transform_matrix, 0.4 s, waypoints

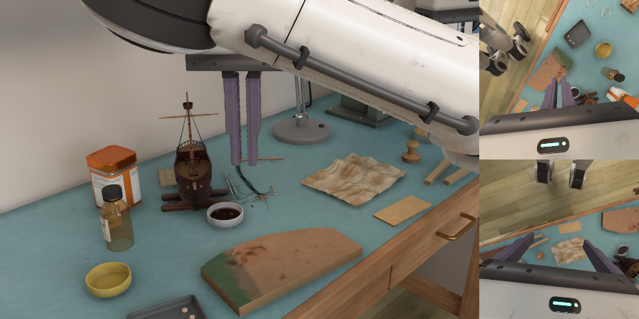R 439 33 212, 0 0 -100, 0 100 0, 128. L 366 399 195, -1 0 -100, 40 92 0, 10. Camera -203 565 470, 87 -24 -43, -28 -96 -3
right matrix: -1.000 0.000 0.001 0.439 0.000 1.000 0.000 0.033 -0.001 0.000 -1.000 0.212; gripper: 0.128
left matrix: -0.915 0.403 -0.006 0.366 0.403 0.915 0.001 0.399 0.006 -0.001 -1.000 0.195; gripper: 0.010

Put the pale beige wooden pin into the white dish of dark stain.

left matrix: -0.611 0.791 -0.004 0.391 0.791 0.611 0.002 0.415 0.004 -0.002 -1.000 0.113
